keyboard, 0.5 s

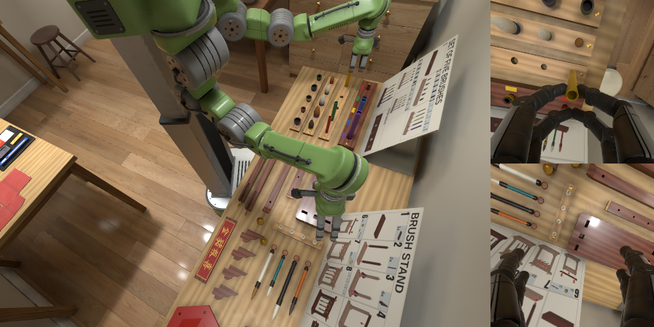R 118 688 211, 0 100 0, 7 0 100, 126, tips 18 -74 147, 18 74 147, -18 74 147, -18 -74 147. L 350 760 834, 1 100 0, 28 0 96, 9, tips 18 12 146, 18 -13 147, -18 -5 143, -18 5 143. Base. Camera 866, -13 87 48, 99 15 0

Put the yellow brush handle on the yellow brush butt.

L> r12 x9 thumb 0 1 1 index 0 -2 3 middle 0 -3 3 ring 0 3 4
